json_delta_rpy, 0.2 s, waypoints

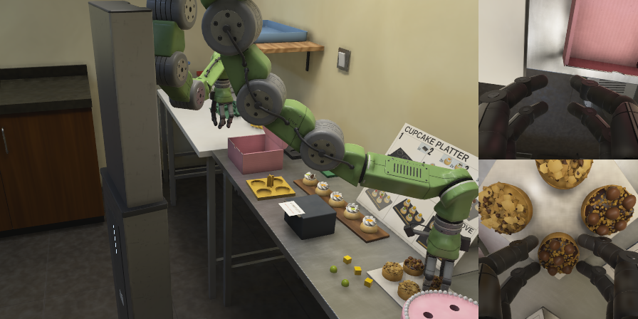R 483 -507 28, 0 0 -100, 76 65 0, 44, tips 18 -30 147, 18 30 147, -18 30 147, -18 -31 146. L 356 460 145, 0 0 -100, 0 -100 0, 24, tips 18 20 147, 18 -20 147, -18 -20 147, -18 20 146. Base. Camera -341 -1073 724, 41 82 -40, 90 -45 2

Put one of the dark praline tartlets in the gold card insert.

{"right": {"position": {"x": -0.6, "y": -0.1, "z": -0.2}, "grip": 0.28, "thumb": {"thumb_x": 0.0, "thumb_y": 4.9, "thumb_z": 0.0}, "index": {"index_x": 0.0, "index_y": -4.9, "index_z": 0.0}, "middle": {"middle_x": 0.0, "middle_y": -4.9, "middle_z": 0.0}, "ring": {"ring_x": 0.0, "ring_y": 4.9, "ring_z": 0.0}}, "left": {"position": {"x": 0.2, "y": -0.5, "z": 0.2}, "rotation": {"roll": 0.0, "pitch": -0.1, "yaw": 0.0}, "thumb": {"thumb_x": 0.0, "thumb_y": 0.2, "thumb_z": 0.1}, "index": {"index_x": 0.0, "index_y": -0.3, "index_z": 0.1}, "middle": {"middle_x": 0.0, "middle_y": -0.3, "middle_z": 0.1}, "ring": {"ring_x": 0.0, "ring_y": -0.1, "ring_z": 0.3}}, "base": {"forward": -0.4, "left": -0.2, "turn_left": 0.0}}
